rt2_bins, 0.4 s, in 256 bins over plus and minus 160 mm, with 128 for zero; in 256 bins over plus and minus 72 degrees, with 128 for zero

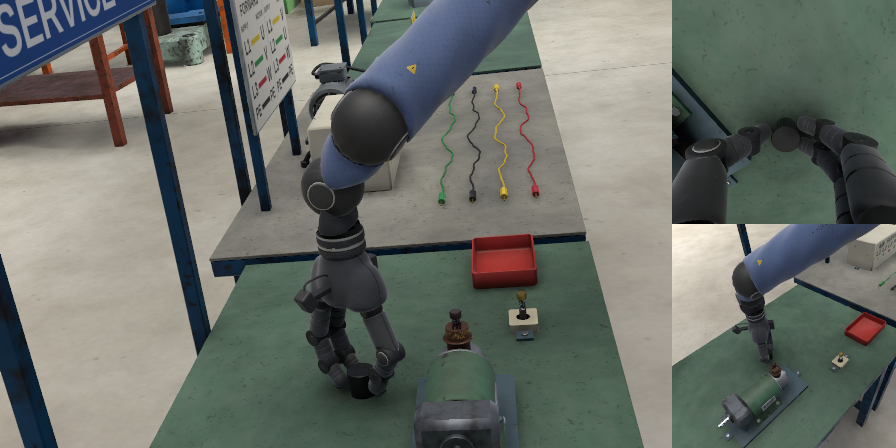R 942 -15 30, 0 0 -100, 79 -62 0, 33, tips 0 -28 177, 15 26 178, -15 28 178. Base. Camera 733 1033 667, 19 -91 -37, -98 -14 -14

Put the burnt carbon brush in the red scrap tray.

0 128 128 129 128 128 128 184 128 126 128 128 129 128 128 129 128 128 128 128
